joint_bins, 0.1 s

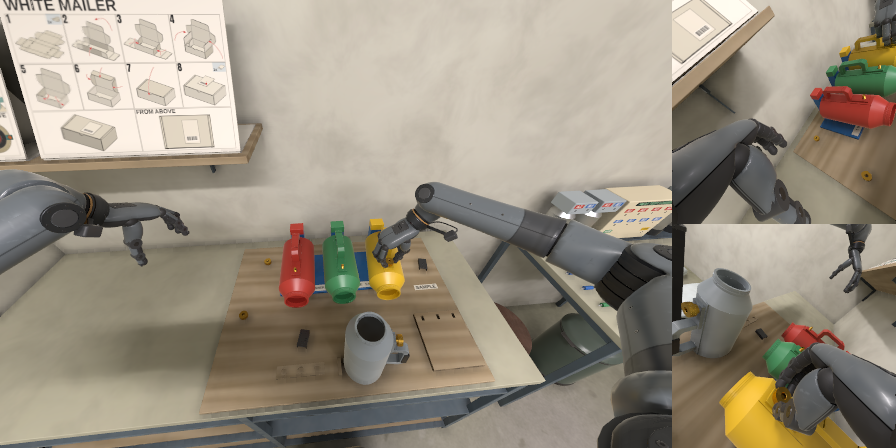R joints 55 65 -59 92 115 -66 -67, 557 -205 193, -1 0 -100, -9 100 0, 16, tips 14 30 123, 25 63 124, 6 63 124, -13 41 57. L joints 5 86 0 118 86 -60 5, 538 364 337, 0 0 -100, -91 42 0, 87, tips 17 5 123, 28 -98 125, 6 -99 125, -17 -99 121. Torso joints 781. Base. Head -5 41. Camera 134 -7 724, 75 -6 -66, -9 -100 0

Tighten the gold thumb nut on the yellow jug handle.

126 133 127 136 123 140 145 3 129 131 127 128 128 128 128 127 127 128 130 127 128 128 128 128 128 128 128 232 128 128 128 128 128 128 128 128 128 128 128 128 128 128 128 128 128 128
